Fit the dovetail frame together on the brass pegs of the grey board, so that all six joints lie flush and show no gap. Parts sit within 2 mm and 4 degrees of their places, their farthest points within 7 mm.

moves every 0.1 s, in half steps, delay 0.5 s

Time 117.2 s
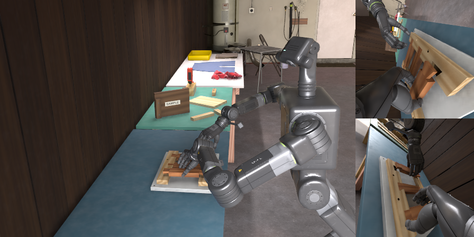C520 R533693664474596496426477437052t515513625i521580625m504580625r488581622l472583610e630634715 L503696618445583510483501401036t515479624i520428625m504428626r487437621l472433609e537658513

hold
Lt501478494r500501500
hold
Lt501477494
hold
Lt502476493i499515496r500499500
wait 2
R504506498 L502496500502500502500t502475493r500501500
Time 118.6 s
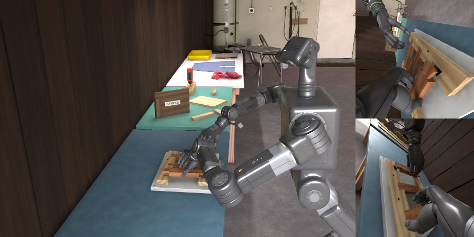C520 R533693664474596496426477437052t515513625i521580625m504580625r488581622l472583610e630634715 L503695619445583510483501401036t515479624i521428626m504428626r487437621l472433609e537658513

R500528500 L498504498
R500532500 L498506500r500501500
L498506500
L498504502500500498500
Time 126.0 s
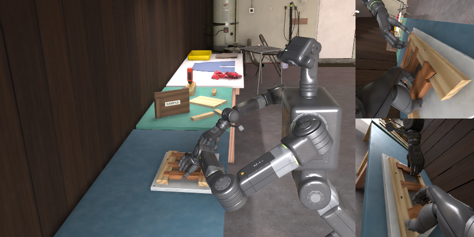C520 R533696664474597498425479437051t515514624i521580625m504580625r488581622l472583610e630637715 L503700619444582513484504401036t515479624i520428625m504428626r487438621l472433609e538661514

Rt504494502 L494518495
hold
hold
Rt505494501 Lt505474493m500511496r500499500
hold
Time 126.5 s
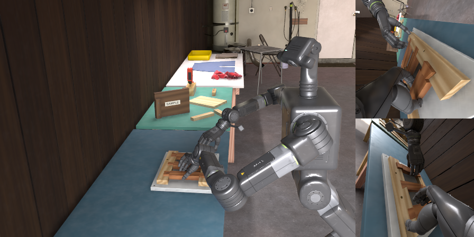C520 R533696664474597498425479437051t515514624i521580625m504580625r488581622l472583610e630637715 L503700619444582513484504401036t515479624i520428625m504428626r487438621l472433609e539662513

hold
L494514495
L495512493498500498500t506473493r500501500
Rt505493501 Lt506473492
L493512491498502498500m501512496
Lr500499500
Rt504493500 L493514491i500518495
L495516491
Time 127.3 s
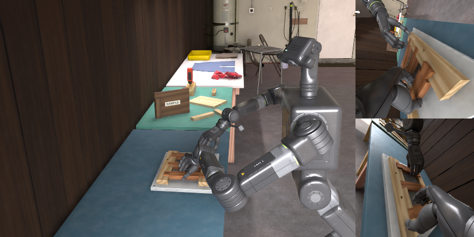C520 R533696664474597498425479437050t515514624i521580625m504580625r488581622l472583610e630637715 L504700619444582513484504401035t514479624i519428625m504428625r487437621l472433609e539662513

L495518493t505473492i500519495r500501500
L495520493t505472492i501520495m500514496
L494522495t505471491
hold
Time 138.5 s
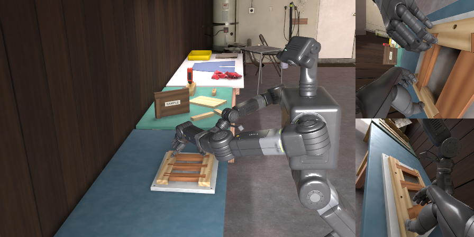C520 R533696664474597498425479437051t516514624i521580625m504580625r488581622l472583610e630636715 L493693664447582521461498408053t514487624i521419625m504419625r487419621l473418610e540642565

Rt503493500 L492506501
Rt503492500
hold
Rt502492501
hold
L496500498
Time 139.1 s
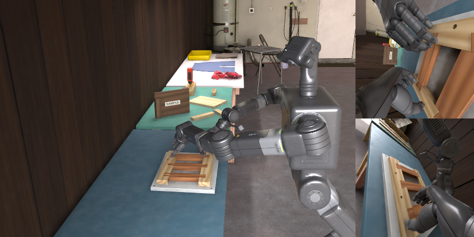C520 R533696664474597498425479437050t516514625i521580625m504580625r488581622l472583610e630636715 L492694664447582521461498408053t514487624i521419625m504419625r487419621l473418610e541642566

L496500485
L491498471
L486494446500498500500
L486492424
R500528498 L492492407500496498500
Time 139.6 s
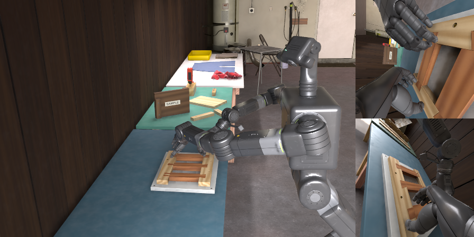C520 R533696664474597498425479437051t515514624i521580625m504580625r488581622l472583610e630636715 L492694664447582521461498408053t514487624i521419625m504419625r487419621l473418610e541642565

R500522498t502492500 L503492402500494498500
R500516498 L521490404500492498500e474490389
R500508498 L544492410498492500500
R502502498 L565494423498494500500
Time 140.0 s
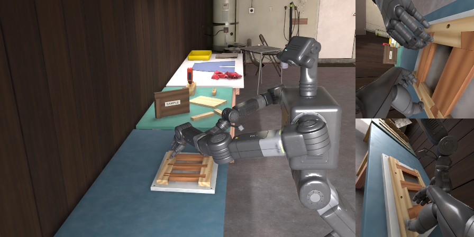C520 R533696664474597498425479437051t515514624i521580625m504580625r488581622l472583610e630636715 L491693656446582520462498407053t514487624i521419625m504419625r487419621l473418610e535642552

R502496496 L580496432500494498500
R502490496 L589496439500492498500
R500486498t500498500 L591498444500492500500
R494480497t498505500 L590500446500494500500
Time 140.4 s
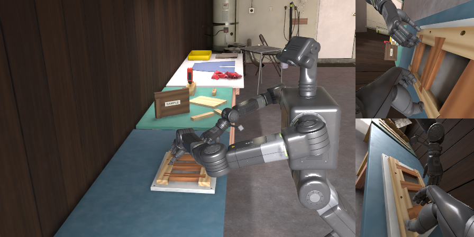C520 R533696664475597498425479437052t516513624i521580625m504580625r488581622l472583610e630636715 L493691636446582518466499406053t514487624i521419625m504419625r487419621l473418610e529641529

R484476498t498506500 L586506447498494498500
R456480499 L569514457
R428490500 L547524471500498500500
R407496500 L526524485
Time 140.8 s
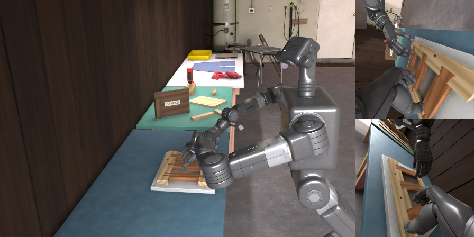C520 R533695664474597497426478437058t517507624i521580625m504580625r488581622l472583610e630634715 L510690622445582515471498404053t514487624i521419625m504419625r487419621l473418610e531645513

R403500499t500501500 L509518495
R418506499 L500516498
R440512497 L500516498
R468512499 L502516498
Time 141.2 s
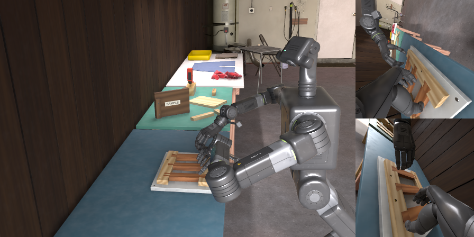C520 R527691664474596496426477437052t515512624i521580625m504580625r488581622l472583610e625644713 L526692613445582513474498403053t514487624i521419625m504419625r487419621l473418610e535651505

R488510499 L502516498
R498510500 L500522498i501499500
R500512500 L498526496
R500512500 L497530494
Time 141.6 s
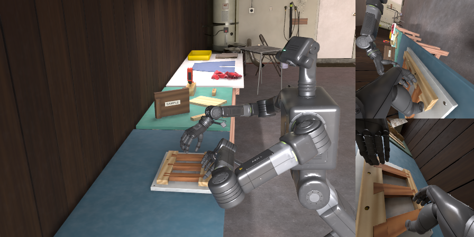C520 R509692664474597496426478437052t515513624i521580625m504580625r488581622l472583610e610657706 L528696612445582513475498403053t514487624i521419625m504419625r487419621l473418610e536654505

R500512498 L497532494i504496501
R498514498 L497532494i505496502
R498518500 Lt501499500i506495502
R498524500 Li507495502
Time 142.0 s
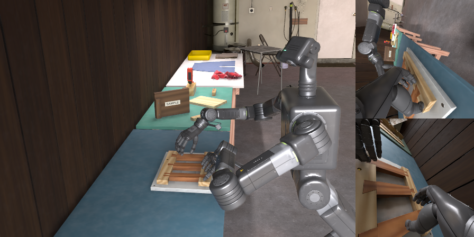C520 R506694664474596496426477437052t515513624i521580625m504580625r488581622l472583610e609658705 L528697612444582515474500403051t514487624i518422624m504419625r487419621l473418610e537655505

R498530500 Li508494502
R498532500
R496534500 Li508494502
Li509494502
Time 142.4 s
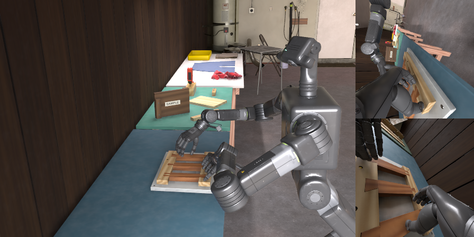C520 R506695664473596497426477437052t514513624i521580625m504580625r488581622l472583610e609659705 L529697612444581517474502403051t514487624i517423624m504419625r487419621l473418610e538656504

R498532502t502499501 Li509493502
R498524502
R498514500 Li509492501
R496504500 L496526498
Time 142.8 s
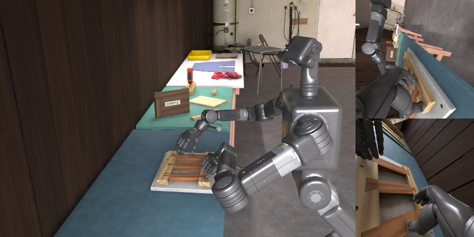C520 R506696664473596498425478437051t514514624i521580625m504580625r488581622l472583610e608659705 L528697612444581517474503403051t515486624i518422625m504419625r487419621l473418610e538656504

R496494500t503499501 L498516496i510491501
R498486500t503499501 L498506496i510491501
R500482500 L502498496
R502484500t499500500 L504492498
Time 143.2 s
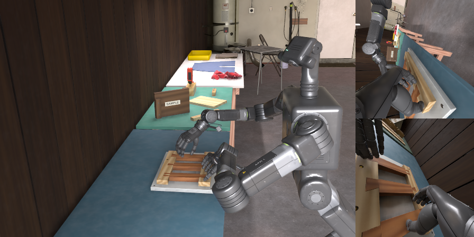C520 R506696664474597498425479437050t514514624i521580625m504580625r488581622l472583610e608659705 L528697612444581518474503403051t515486624i519422626m504419625r487419621l473418610e538656504

R502488498t498501499 L506488499
L504490498i502498499
Li496503499
Li494506499
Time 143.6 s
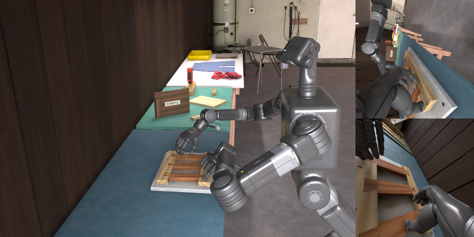C520 R506694664474597497426478437052t517513625i521580625m504580625r488581622l472583610e608658705 L527696612445582515475501403052t515486624i524419626m504419625r487419621l473418610e537655504

Li494505499
Li495503500
hold
hold
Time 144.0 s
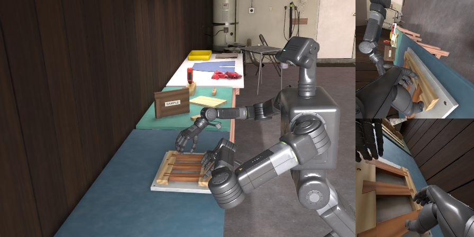C520 R506693665474596496426477437051t515514624i521580625m504580625r488581622l472583610e609657706 L528694612445582513475499403055t515486624i529414626m504419625r487419621l473418610e536653505

hold
hold
R500498496 L504496496
hold
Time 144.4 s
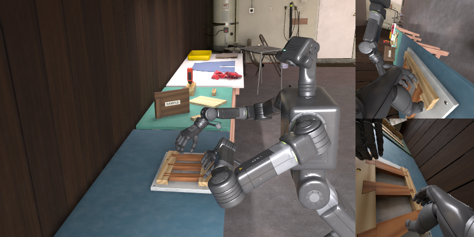C520 R506693665474596496426477437051t515513624i521580625m504580625r488581622l472583610e609657705 L528694612445582513475498403052t515486624i522419625m504419625r487419621l473418610e536653505

R500498496
hold
hold
L502498498
R502490498 L502490498
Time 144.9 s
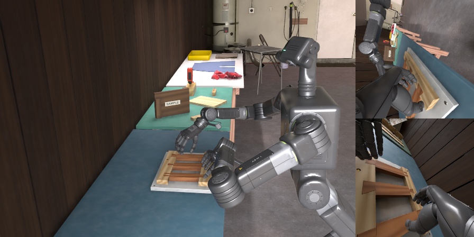C520 R506693664474596496426477437051t515513624i521580625m504580625r488581622l472583610e608658705 L528694611445582513475498403052t515486624i521420626m504419625r487419621l473418610e536653505

R504480500 L502480496
R511456511 L506456483
R519434524 L510436465e489456473
R533424546e533442532 L516424443
R544426561 L522426424
R545430567 L523430420
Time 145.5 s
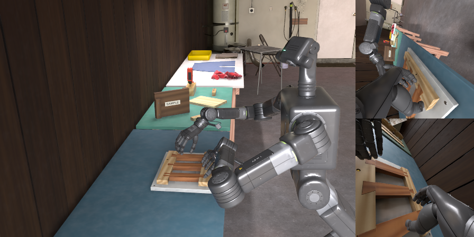C520 R506692664474596496426477437051t515513624i521580625m504580625r488581622l472583610e608657706 L528693611445582513475498403052t515486624i521420626m504419625r487419621l473418610e535652505

R544438561 L522440424
R533452548 L516454441
R521470532 L510470461
R508486515 L504486480
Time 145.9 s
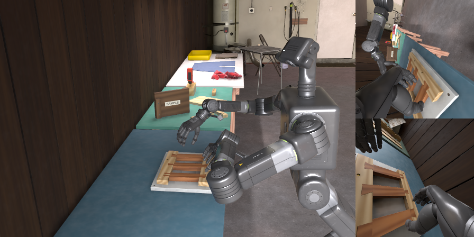C520 R511679672474596497426477437051t515513624i521580625m504580625r488581622l472583610e615646712 L531680603445582513474499403052t515486624i521420626m504419625r487419621l473418610e535642495

hold
R500498498
hold
L500498498
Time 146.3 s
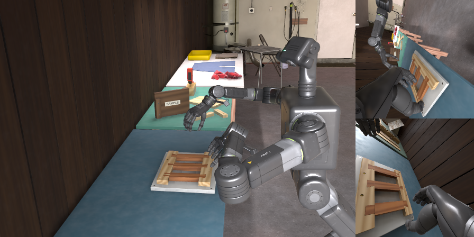C520 R518667683473596496426477437051t515513624i521580625m504580625r488581622l472583610e623636715 L535668589445582513474499403052t515486624i521420626m504419625r487419621l473418610e539635483

hold
hold
R496504485 L495510506
R489512469 L490524517
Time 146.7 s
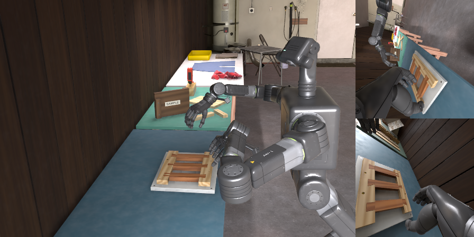C520 R519666685474596496426477437051t515513624i521580625m504580625r488581622l472583610e624635715 L535668588445582513474498403052t515486624i521420626m504419625r487419621l473418610e539635483

R480524445 L483544530
R472532425 L475562544
R468536410 L472576549
R466538404 L474582550500500500500
R466540402 L480574536
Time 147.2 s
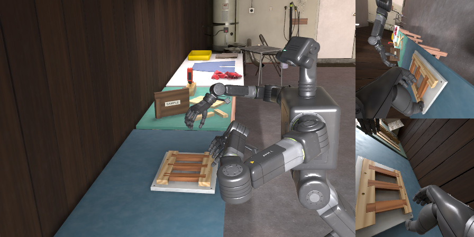C520 R518668682474596496426477437051t515513624i521580625m504580625r488581622l472583610e622637715 L534670589445582513475498403052t515486624i521420626m504419625r487419621l473418610e539636484

R467542400 L487562523
R466544404 L495540510
R470548408 L500522502
R476550427 L502514498
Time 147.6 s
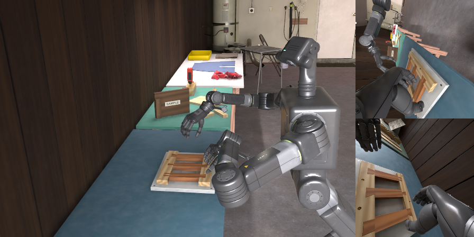C520 R512676665474597496426478437051t515513624i521580625m504580625r488581622l472583610e612648710 L529685599445583513475498403052t515486624i521420626m504419625r487419621l473418610e537646493

R485548450 L502514498
R495536475 L502514498
R499522492 L502514498
R500512498 L500520498i501499500
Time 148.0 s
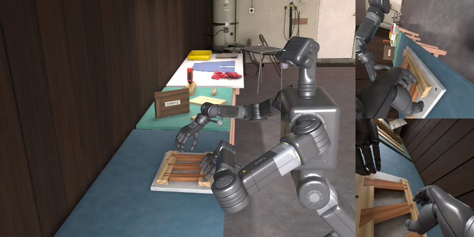C520 R505685645474597496426478437051t515513624i521580625m504580625r488581622l472583610e600660701 L527695603445583513475498403052t515486624i521420626m504419625r487419621l473418610e538652496

R500510500 L498524496
R500512500 L499528494
R500512500 L497532494i502496501
R498514500 Li503495501
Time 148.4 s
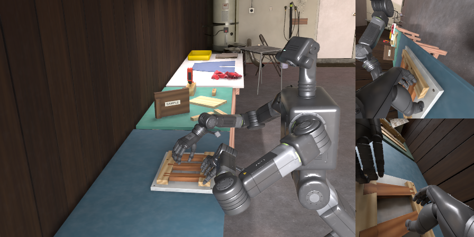C520 R502694638474596496426478437051t515513624i521580625m504580625r488581622l472583610e597666696 L527697603445582514474499403051t515486624i519421625m504419625r487419621l473418610e539654496

R498518502 Li505494501
R498524502 Li506493502
R496528502t501499501 Lm500501500
R496532502t502499501 Li507493502
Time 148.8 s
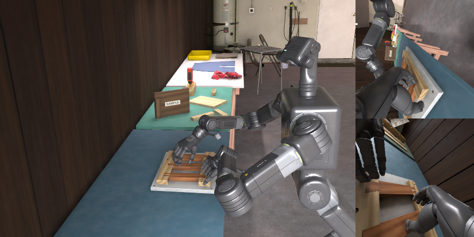C520 R503695638473596496426477437051t515514624i521580625m504580625r488581622l472583610e598667696 L528697604444581516474501403050t515486624i517423624m504419625r487419621l473418610e540655495

R496534504
Li508492502
Rt503498502 Li508492502
R498524502 Li509491502
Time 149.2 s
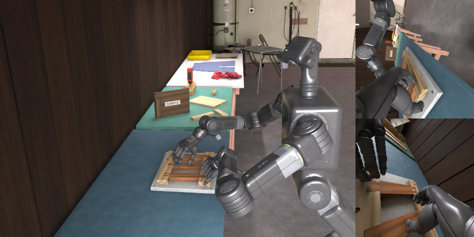C520 R503696638473596497426478437050t514514623i521580625m504580625r488581622l472583610e597667696 L528697603444581517474502403051t515486624i517422624m504419625r487419621l473418610e540655495

R498514502
R496506502 L496522498i510491501
R498496504t504497501 L498512496i510490501
R500490502 L500504496i510490501e489484509
R500484502t502498500 L502496496i509491501e489482509
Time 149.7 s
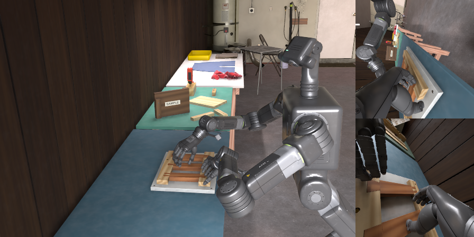C520 R503696638474597498425479437050t514514624i521580625m504580625r488581622l472583610e597667695 L527697603444581517474502403050t515486624i518422625m504420625r487419621l473418610e540655495

R500484500t499500499 L504490498
R502488500t498501499 L506486499i504494500
R502492498 L504488498i500499499
Li494504499
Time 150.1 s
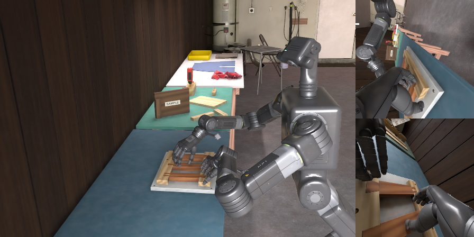C520 R502695638475597497425479437052t516513626i521580625m504580625r488581622l472583610e597666696 L527696603444582516475501403051t515486624i522420626m504420625r487419621l473418610e539653495

Rt499501500 Li493506499
Li494505499
Li497503500
hold
